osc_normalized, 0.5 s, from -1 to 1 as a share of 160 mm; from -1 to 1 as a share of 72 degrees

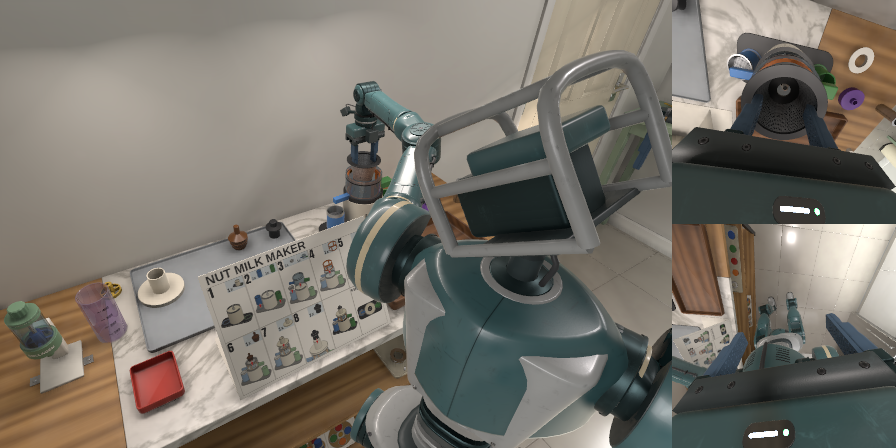R 333 -115 1419, 0 0 -100, 0 -100 0, 110. L 476 602 1120, 0 -1 -100, 95 -32 0, 57. Base. Camera -415 -67 1734, 59 52 -62, 66 -75 0

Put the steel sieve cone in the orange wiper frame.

[0.000, 0.000, 0.000, 0.000, 0.000, 0.000, -1.00, 0.014, -0.012, -0.032, 0.000, 0.000, 0.000, -0.09, 0.000, 0.000, 0.000]
